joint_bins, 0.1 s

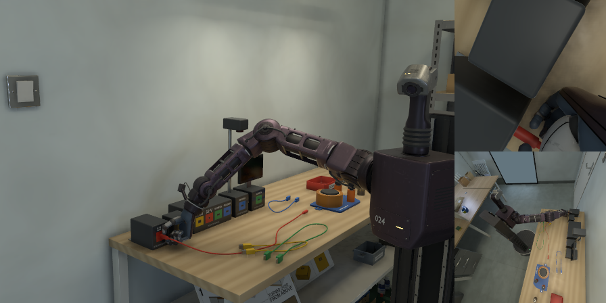R joints -53 117 9 81 -61 17 -12, 542 -500 38, 94 5 -35, -34 -16 -93, 11, tips 14 23 90, 14 56 91, 5 36 61, -8 33 52, -18 33 48. Torso joints 572. Base. Camera 988 746 574, -46 -86 -20, -88 47 1

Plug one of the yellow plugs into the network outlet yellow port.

144 133 111 140 123 124 139 34 128 128 128 128 128 128 128 128 128 128 129 129 128 128 128 128 128 128 128
